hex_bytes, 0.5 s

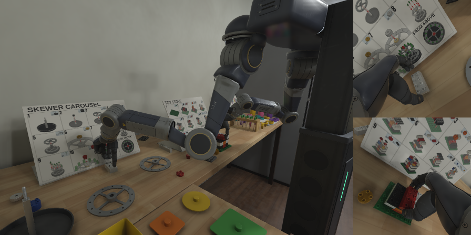R 259 299 925, -1 100 1, -72 -1 69, 57, tips 15 10 125, 24 83 125, 6 83 125, -10 43 56, -22 42 51. L -270 328 647, 0 100 0, 65 0 -76, 74, tips 15 -2 124, 24 -91 126, 7 -91 125, -10 -40 66, -21 -40 59. Base. Camera 373, 1 21 98, 100 -2 0

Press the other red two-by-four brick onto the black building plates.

7FD7F788C8008008008E68008008008008008008008008008008008008008008008008008008008008003C0800800800800800800800800800800800800800800800800800800
